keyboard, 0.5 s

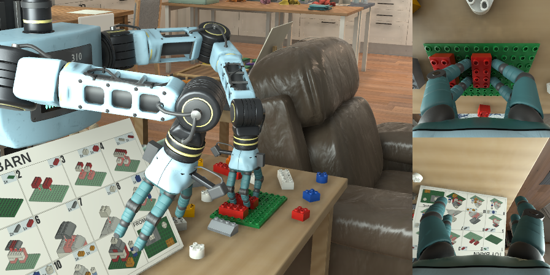R -83 425 898, -35 92 17, -43 0 -90, 112, tips 19 -66 131, 19 66 131, -19 66 131, -19 -66 131. L 101 601 1400, 1 100 -1, 46 1 89, 32, tips 19 24 130, 19 -24 130, -19 -24 131, -19 24 130. Base. Camera 626, 0 30 95, 100 -1 0

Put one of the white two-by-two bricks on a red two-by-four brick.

L> d6 r33 w18 e2 z15 thumb 0 6 1 index 0 -7 1 middle 0 -7 1 ring 0 7 1
